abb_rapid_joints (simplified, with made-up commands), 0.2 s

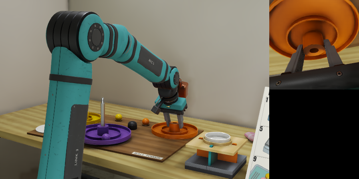R joints -23 7 107 0 40 0, 736 292 41, 40 18 -90, -40 92 0, 41. Camera -343 -861 507, 59 78 -21, 80 -61 1
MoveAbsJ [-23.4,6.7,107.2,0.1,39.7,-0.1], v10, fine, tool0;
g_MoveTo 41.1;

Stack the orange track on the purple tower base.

MoveAbsJ [-23.5,6.3,106.8,0.0,40.6,0.0], v10, fine, tool0;
g_MoveTo 36.6;
